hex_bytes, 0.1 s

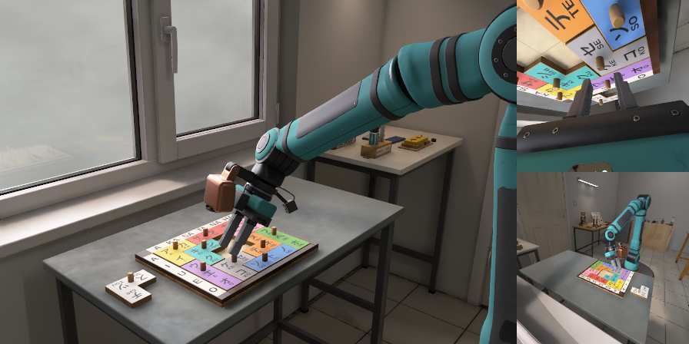R -55 473 942, -46 84 -27, 51 0 -86, 34. Camera 534, 0 31 95, 100 -1 0

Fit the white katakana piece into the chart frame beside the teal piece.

7007B586A7BA81F78EB04
